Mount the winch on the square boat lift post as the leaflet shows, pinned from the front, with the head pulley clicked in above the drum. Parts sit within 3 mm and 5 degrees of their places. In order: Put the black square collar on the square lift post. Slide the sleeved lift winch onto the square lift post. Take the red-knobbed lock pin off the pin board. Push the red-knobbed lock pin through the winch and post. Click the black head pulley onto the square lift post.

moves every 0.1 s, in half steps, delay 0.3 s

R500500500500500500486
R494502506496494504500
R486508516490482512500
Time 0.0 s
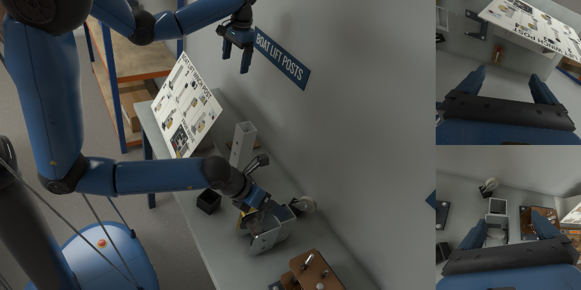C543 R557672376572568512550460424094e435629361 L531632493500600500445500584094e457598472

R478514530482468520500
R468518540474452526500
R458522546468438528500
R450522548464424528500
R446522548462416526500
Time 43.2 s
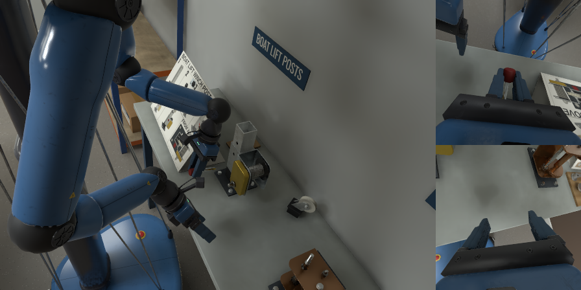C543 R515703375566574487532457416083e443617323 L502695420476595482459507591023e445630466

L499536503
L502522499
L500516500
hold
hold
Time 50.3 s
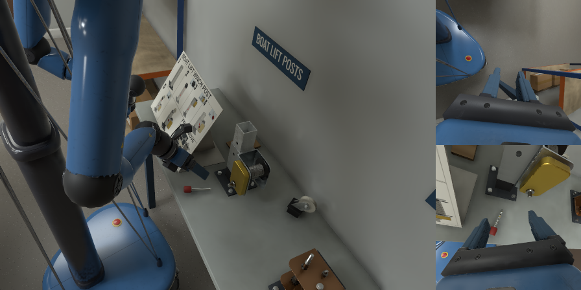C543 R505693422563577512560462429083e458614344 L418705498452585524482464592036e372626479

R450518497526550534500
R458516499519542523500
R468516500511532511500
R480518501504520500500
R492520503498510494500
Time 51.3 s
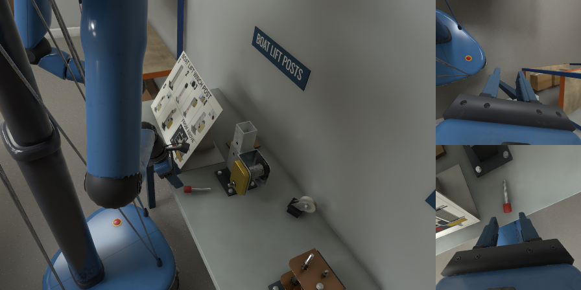C543 R491704422543590508518500402046e466616345 L418705498452585524482464592036e372626479

hold
hold
R508516504500502500500
R516534507500504500500
R522544507
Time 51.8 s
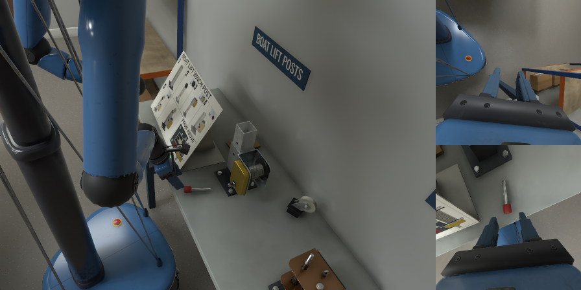C543 R491705422544590508518500402046e464616346 L418705498452585524482464592036e372626479

R522548507
R518540503
R514526501
R508512501
hold
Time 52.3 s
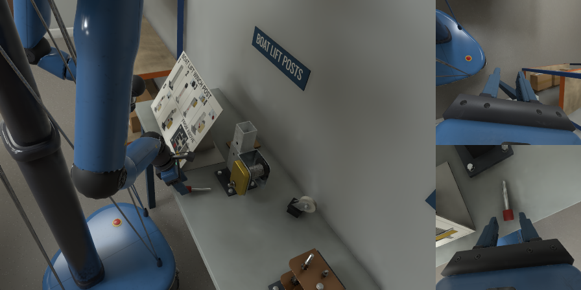C543 R496716424544590507516500401046e457620353 L418705498452585524482464592036e372626479

hold
R500500500500502500460
R500500500500502500460
R500500500500500500460
hold
hold
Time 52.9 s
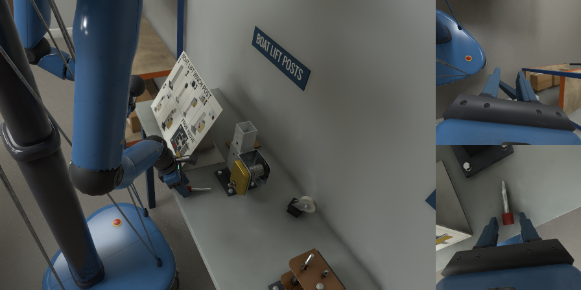C543 R497718424544590507516500401046e455621355 L418705498452585524482464592036e372626479

R500500500500500500465
hold
hold
hold
hold
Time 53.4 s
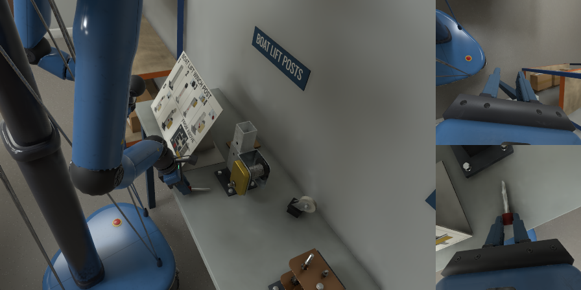C543 R497718424544590507516500401023e455621355 L418705498452585524482464592036e372626479

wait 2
R500480500
R500458500
R500438500
R504424500496494496500
R518410499479476487500
R532402500463460478500
R544412507461462476500
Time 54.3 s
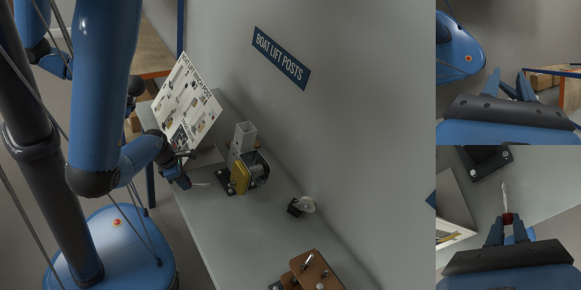C543 R497710424543590507516500401023e454619352 L418705498452585524482464592036e372626479

R549430511467472476500
R545460513481484483500
R537486512
R527498512
R517498509
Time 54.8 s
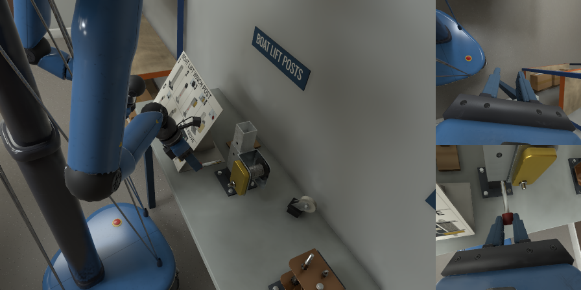C543 R506686425558582498540469413023e455618351 L418705498452585524482464592036e372626479

hold
hold
R500500500
hold
hold
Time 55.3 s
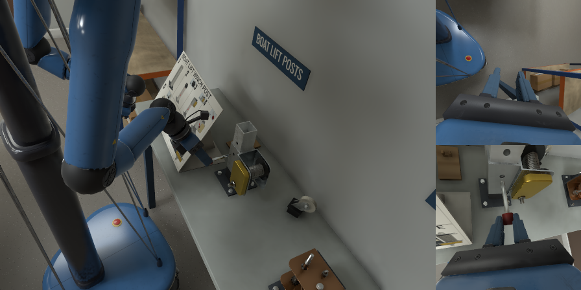C543 R513685427560580497541466415023e451620356 L418705498452585524482464592036e372626479

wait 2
R502500500500502500500
R506500500
R508500501
R508500503
R510498505
R510498505
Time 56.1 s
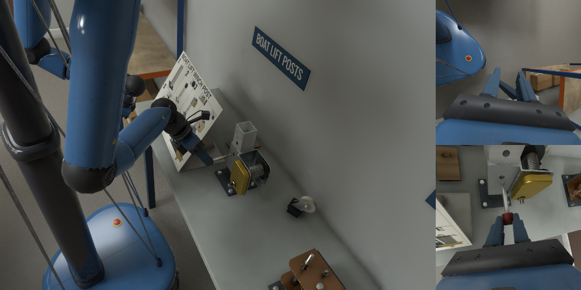C543 R514685427560580496540466415023e451621356 L418705498452585524482464592036e372626479

R510500505
R510500507
R510498507
R510500505
R510500503
